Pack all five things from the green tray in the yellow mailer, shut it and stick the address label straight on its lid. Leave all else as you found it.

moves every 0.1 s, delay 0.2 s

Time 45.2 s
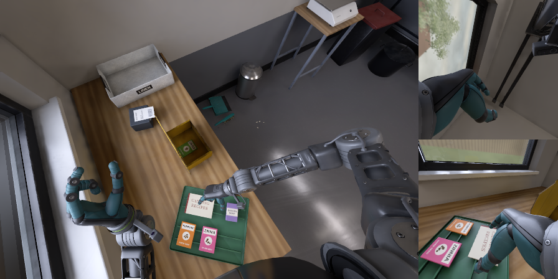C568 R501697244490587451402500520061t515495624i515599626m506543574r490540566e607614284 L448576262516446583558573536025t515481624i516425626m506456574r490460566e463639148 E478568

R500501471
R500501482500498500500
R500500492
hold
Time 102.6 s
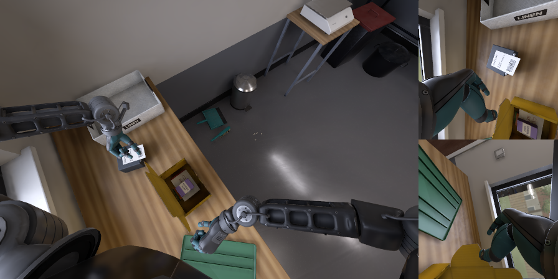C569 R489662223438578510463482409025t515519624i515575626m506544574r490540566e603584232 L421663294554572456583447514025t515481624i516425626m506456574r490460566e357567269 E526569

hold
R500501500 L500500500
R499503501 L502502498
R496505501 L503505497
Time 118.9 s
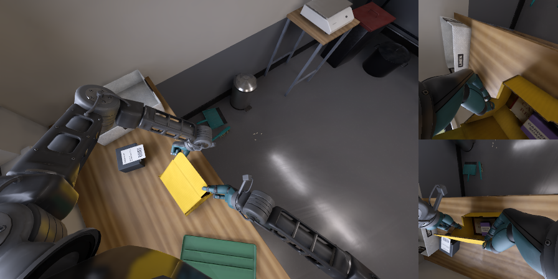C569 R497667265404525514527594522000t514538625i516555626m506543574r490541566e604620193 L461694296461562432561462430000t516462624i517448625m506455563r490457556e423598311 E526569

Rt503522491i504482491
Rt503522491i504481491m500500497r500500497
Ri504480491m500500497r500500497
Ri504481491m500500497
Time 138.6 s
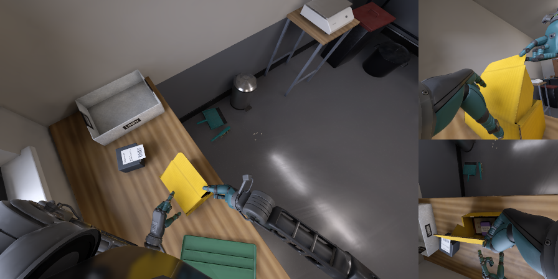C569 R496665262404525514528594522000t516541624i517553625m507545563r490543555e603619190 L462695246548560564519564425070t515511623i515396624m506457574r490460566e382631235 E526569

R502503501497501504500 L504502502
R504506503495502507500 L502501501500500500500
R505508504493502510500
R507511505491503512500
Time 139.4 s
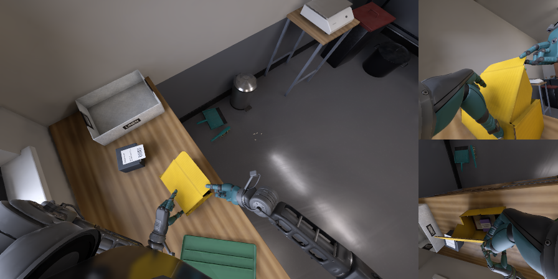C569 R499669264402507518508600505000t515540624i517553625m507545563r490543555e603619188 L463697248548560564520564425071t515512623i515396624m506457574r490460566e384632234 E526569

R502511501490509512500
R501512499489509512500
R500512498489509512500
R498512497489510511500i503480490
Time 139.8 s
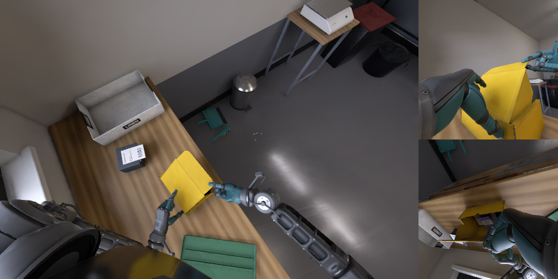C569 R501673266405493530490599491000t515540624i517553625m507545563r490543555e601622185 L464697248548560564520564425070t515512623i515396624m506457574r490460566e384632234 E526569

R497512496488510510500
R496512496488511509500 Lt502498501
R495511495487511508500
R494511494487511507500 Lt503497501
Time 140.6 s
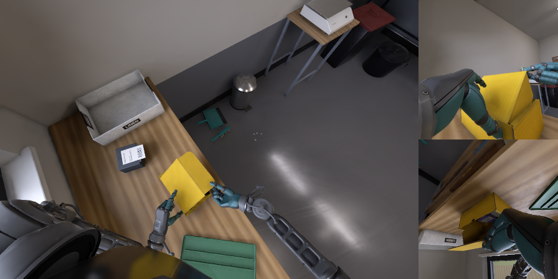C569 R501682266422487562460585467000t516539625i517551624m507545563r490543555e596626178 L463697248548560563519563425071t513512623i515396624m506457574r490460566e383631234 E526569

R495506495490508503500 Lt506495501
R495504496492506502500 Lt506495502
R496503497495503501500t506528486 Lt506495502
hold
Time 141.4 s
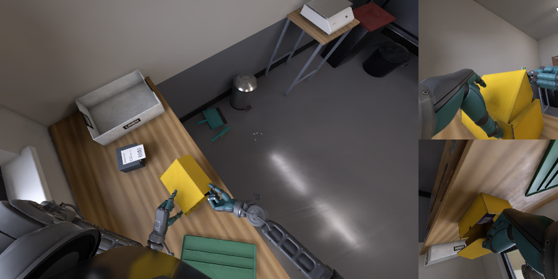C569 R500685265433496574449575458000t516540624i517552624m507545563r490543555e596626177 L463697247548560563519563425070t514511623i515396624m506457574r490460566e383631234 E526569

Lt506497501
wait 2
Lt506497500
hold
Lt507497500
Lt508497501
R498500498
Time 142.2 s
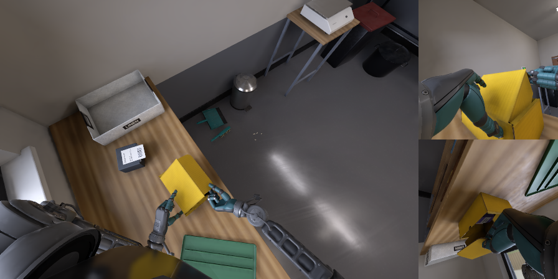C569 R500685265433496574449575458000t516540624i517552624m507545563r490543555e596626177 L463697247548560563519564425069t515510622i515396624m506457574r490460566e383631234 E526569

Lt509496501
Lt506495501
Lt505495501
Lt503496501
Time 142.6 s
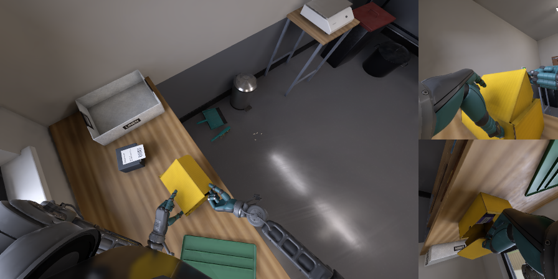C569 R500685265433496574449575458000t516540624i517552624m507545563r490543555e596626177 L463697248548560564519564425070t517511622i515396624m506457574r490460566e383631234 E526569

hold
hold
Lt503496501
hold
hold
hold
hold
hold
hold
hold
Rt504527487
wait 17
Rt503527487i503483492
hold
hold
hold
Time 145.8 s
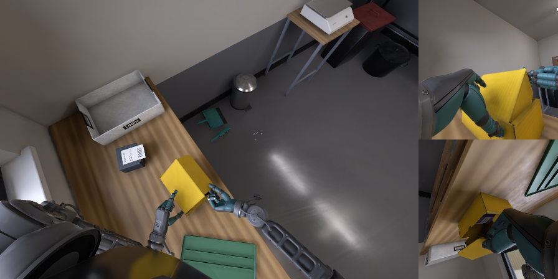C569 R500685265433496574449575458000t516540624i519552624m507545563r490543555e596626177 L463697247548560564519563425069t516511623i515396624m506457574r490460566e383632234 E526569

hold
R499501499500500500500
hold
hold
R498500498
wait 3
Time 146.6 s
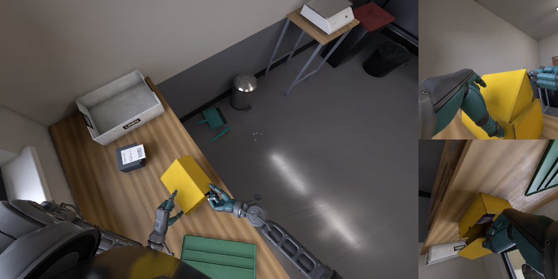C569 R500685265433496575449575458000t517540624i519552624m507545563r490543555e596626177 L463697247548560564519563425069t516511623i515396624m506457574r490460566e383632234 E526569

Lt503496501
hold
hold
Rt503528486
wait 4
R499500499499498498500t502520492i500487495
R499499499497497495500t501506498i500496499
R499499499495495491500t500499500i501501500
R499499499494493487500t500497500i501503500
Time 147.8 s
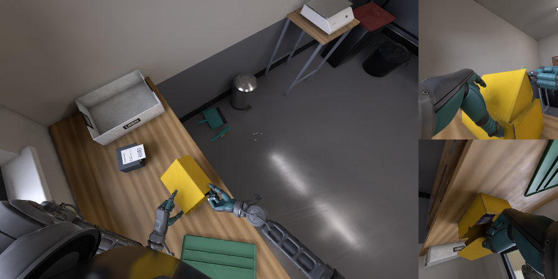C569 R500685264432499573452576456000t517540624i518552625m507545563r490543555e598625180 L463697247548560564519563425069t516510623i515396624m506457574r490460566e383632234 E526569

R500499499493491485500t500497499i500505500
R501499500492491485500i500504500
R501499501491491485500i500502500
R501498501491491485500t499499499i499505500m500499502r500499502
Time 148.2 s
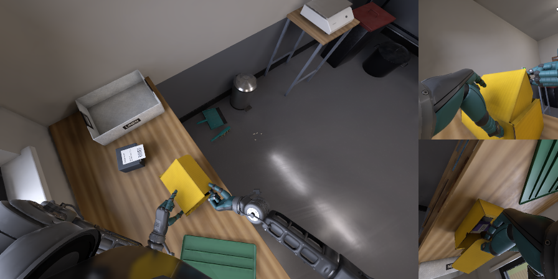C569 R500686264426520564473579444004t517532625i519556625m507545563r490543555e602620190 L463697247548560564519564425069t516510623i515396624m506457574r490460566e383632234 E526569

R501498501490491486500i498506500m500499506r500498506
R501498501489490487500t498500499i497506500r500497507
R500498501487490489500m500500506r500498507
R500497501487490490500t498495500i498508501m500500503r500499505
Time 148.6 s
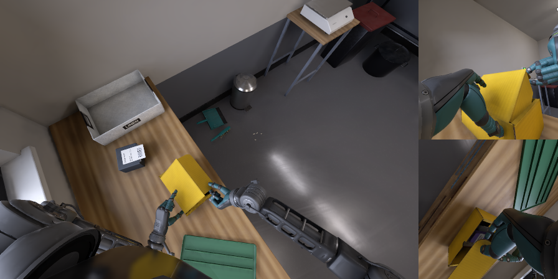C569 R500686263425541552494574433009t516528624i517561625m507544566r490542559e601619198 L463697247548560564520564425069t516510623i515396624m506457574r490460566e383632234 E526569

R500497501487489490500t498493500i499508501
R500498501487489490500t498493499m500500502
R499498501486489490500i500503500r500500501
R499499500486490491500t499495499i500505500m500500502
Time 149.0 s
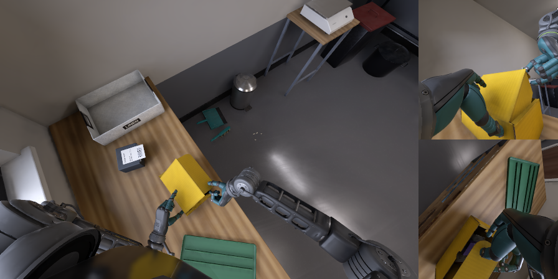C569 R501686263427563529518558420021t515520624i515570626m507544571r490540565e596616214 L463697248548560564520564425068t516510623i515396624m506457574r490460566e384632234 E526569

R499500499485491493500m499500502
R498502498484492496500m499500502
R497504499483493500500t500500501
R496506498482495503500t500502501m500500501
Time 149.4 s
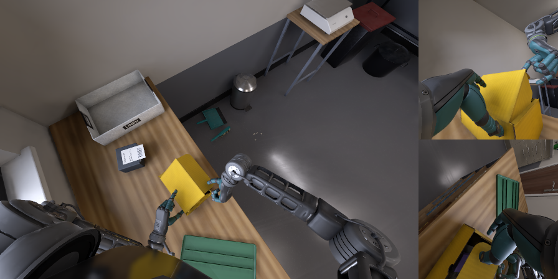C569 R502686262433574505535537414029t514515623i515575626m506543573r490540566e589615225 L463697248548560564520564425068t516509623i515396624m506457574r490460566e384632234 E526569

R495507497481496504500 L501500501499500500500
R493509497481497504500t500504501 L501500502497501500500
R492512496482497504500 L502501504494503500500
R492514495484498503500t501506500 L503502507490505501500
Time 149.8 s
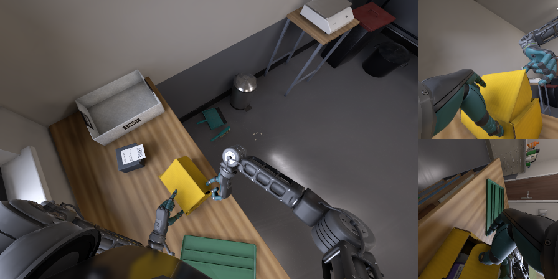C569 R501688260431570482539515409030t514514624i515575626m506543574r490540566e579618231 L464697248549561562519562424068t516509623i515396624m506457574r490460566e383631235 E526569

R493515496489499502500 L504503509486506502500
R496516498493500502500t502506500 L504504509484506502500
R501515501497500501500t502505500 L504505508485506501500
R504513504 L503505507486505501500
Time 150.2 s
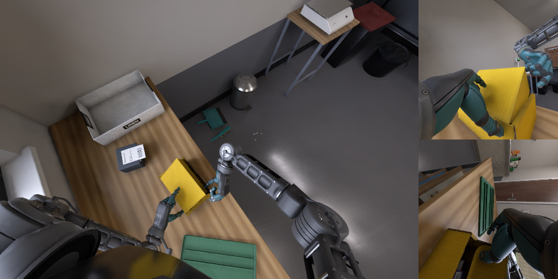C569 R499693259429563469540500409027t514517625i515575626m506543574r490540566e569621233 L465698250552572546511548413068t516509623i515395624m506457574r490460566e378627241 E526569

R508506507t500505499 L502506506487504500500t503499500
R512498510 L502505505490502500500t502499500
R516487513t498502499 L502505504492501500500e498496510
R518478513t498499500 L501505502494501500500i498503501
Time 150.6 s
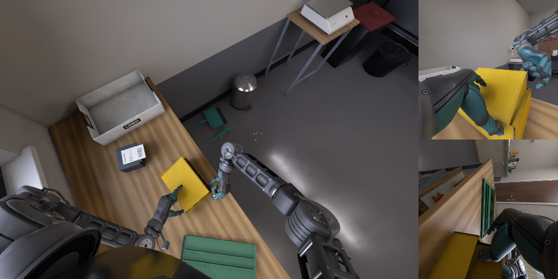C569 R503696262429563468541499409023t517521624i515575626m506543574r490540566e567620235 L466700252554579531506533406068t518508623i516394623m506457574r490460566e374623246 E526569

R519471513t499497501 L500504502495501500500
R517471510
R514476509t500498500 L500503502497500500500i498504501
R509484506 L500503501497500500500i498504501
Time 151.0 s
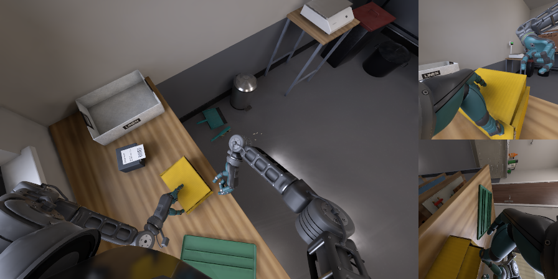C569 R510685267429563469541500409025t515519625i515575626m506543574r490540566e574616236 L466701252554580526505528404067t518508623i516394624m506457574r490460566e374622248 E526569

R504492503 Li497505501
L499503500t500499500i497505501
R500500500 Li497506501
Li498507501
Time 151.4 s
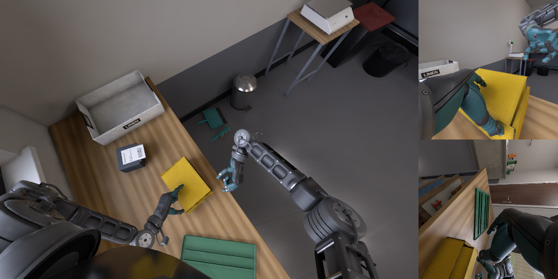C569 R513681268429563468540500409026t515519624i515575626m506543574r490540566e576614236 L466701252555580525505527404067t518508623i516395624m506457574r490460566e373621248 E526569

Li498508502
Lt500499500i498509502
Li498511502
Li498512502
L499504499i498512502
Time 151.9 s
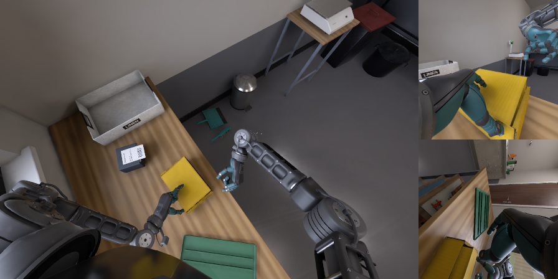C569 R513681268429563468541500409026t515519624i515575626m506543574r490540566e576614236 L466701252555580525505527404067t517509623i516396624m506457574r490460566e373621248 E526569

L500506499i498511502
L500507498t499499500
L500506498i498510502
L500505498
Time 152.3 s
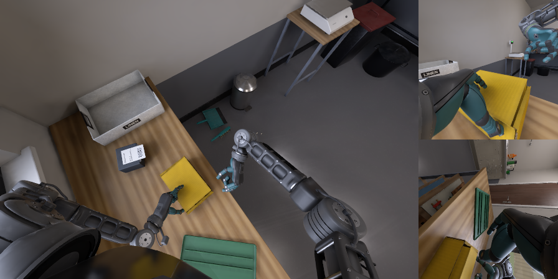C569 R513681268429563468541500409026t515519624i515575626m506543574r490540566e576614236 L466702253555580525505527404065t517508623i515401625m506457574r490460566e374622248 E526569

L500506498i499509502
hold
L499505498
hold
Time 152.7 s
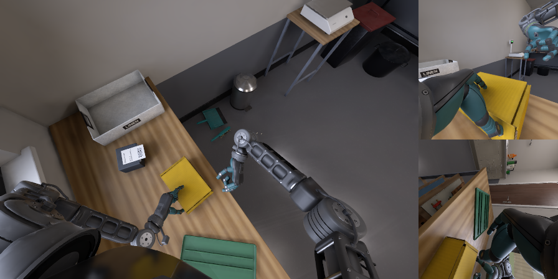C569 R513681268429563468541500409026t515519624i515575626m506543574r490540566e576614236 L466703252555580525505527404064t516508622i514402625m506457574r490460566e374622248 E526569

L500505498
L500505498t501499500i500508501
hold
L500505498
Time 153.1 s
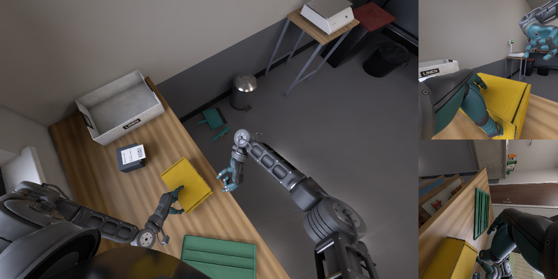C569 R513681268429563468541500409026t515519624i515575626m506543574r490540566e576614236 L466703252555580525505527404064t516508622i515402626m506457574r490460566e374622248 E526569

L500505498
L500505498
Li499508502
L500505498
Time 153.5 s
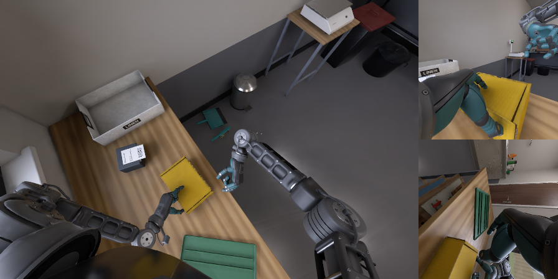C569 R513681268429563468541500409026t515519624i515575626m506543574r490540566e576614236 L466704252555580525505527404064t517508622i516402625m506457574r490460566e374622248 E526569

hold
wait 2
L500505499t501500500i499508501
L500506499
hold
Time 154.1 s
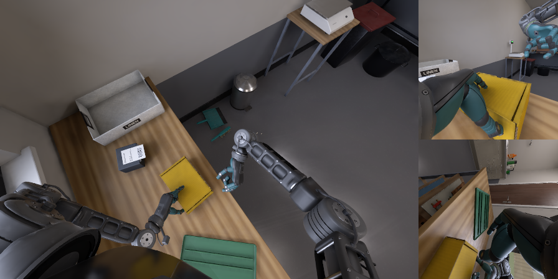C569 R513681268429563468540500409026t515519624i515575626m506543574r490540566e576614236 L466704252555580526505527404064t517508622i516401626m506457574r490460566e375623247 E526569

Li498508501
Lt501499501
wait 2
L500506499
Li497509502
hold
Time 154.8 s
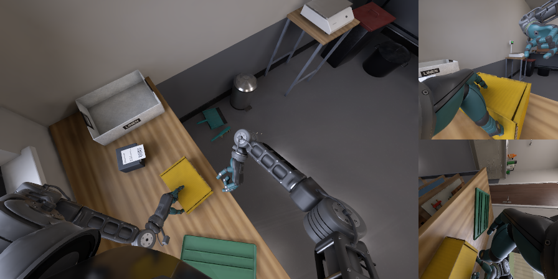C569 R513681268429563468541500409026t515519624i515575626m506543574r490540566e576614236 L466704252555580526505528404064t517508623i516401625m506457574r490460566e375623247 E526569

hold
Li497509501
hold
hold
Li496509501
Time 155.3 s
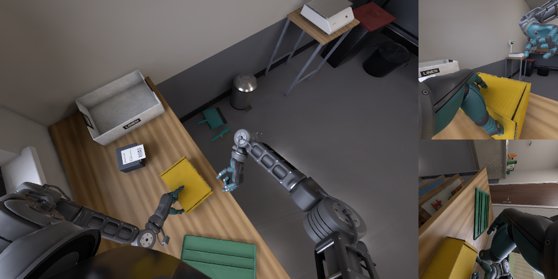C569 R513681268429563468541500409026t515519624i515575626m506543574r490540566e576614236 L466704252555580526505528404064t517508623i516401625m506457574r490460566e375623247 E526569

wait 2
L500503499
L499500499
L498494498t502500500
L497487497
L495478495497500501500t501500500
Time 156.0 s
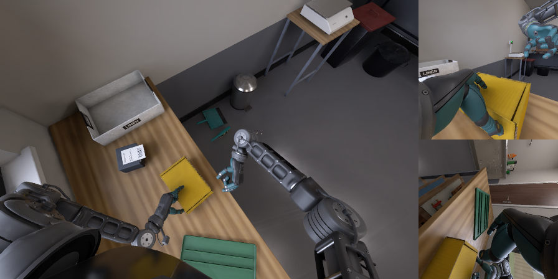C569 R513681268429563468540500409026t515519624i515575626m506543574r490540566e576614236 L466703252555580525504527404063t517508623i514403626m506457574r490460566e374622248 E526569

L492471494497500501500t498502501i502491499
L489468492496500501500t497503501i503487498
L489468491496500500500t497503500
L491474493497501500500i501495499
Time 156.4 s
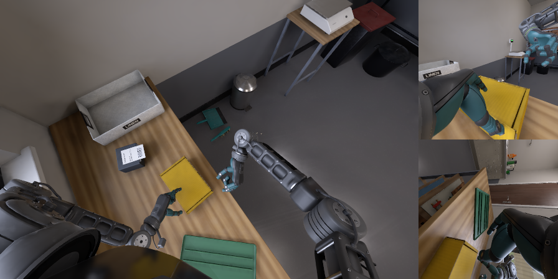C569 R513681268429563468540500409026t515519624i515575626m506543574r490540566e576614236 L463693250553582522504524403065t517510624i513403626m506457574r490460566e368615249 E526569

L494483495i500498499
L497492498499500500500
hold
hold
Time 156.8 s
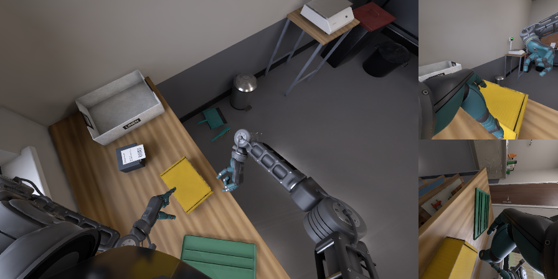C569 R513681268429563468540500409026t515519624i515575626m506543574r490540566e576614236 L460684247553583518503520402069t515512623i515398625m506457574r490460566e364609251 E526569

hold
B500501501
B504508505
B512520512
B520533521
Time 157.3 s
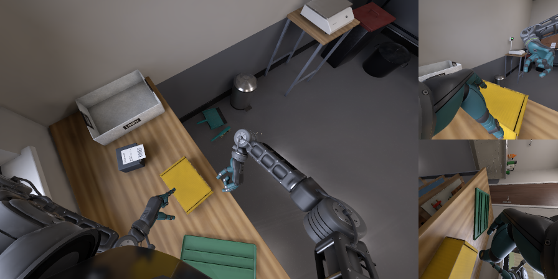C569 R513681268429563468541500409026t515519624i515575626m506543574r490540566e576614236 L460683247553583518504519402068t515512623i515400625m506457574r490460566e364609251 E526569

B525543528
B529548531
B531547531
B528541527
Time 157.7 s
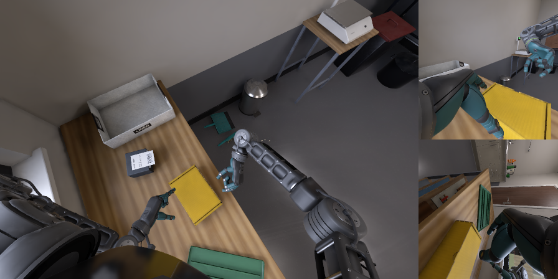C568 R504678278430563467542500409026t515519624i515575626m506543574r490540566e568611247 L452681256553583519506519402068t515512623i515400625m506457574r490460566e356607258 E526569

B522531521
B514518513
hold
hold
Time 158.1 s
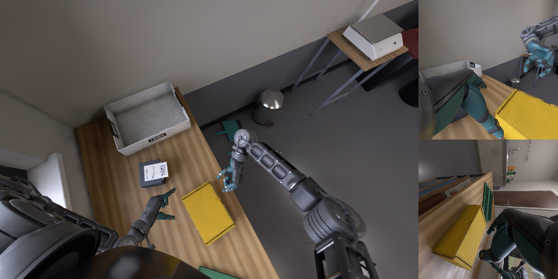C569 R510683272429563468541500409026t515519624i515575626m506543574r490540566e574616239 L458685251553583518504519402068t515512623i515400625m506457574r490460566e362611254 E526569

hold
hold
hold
hold
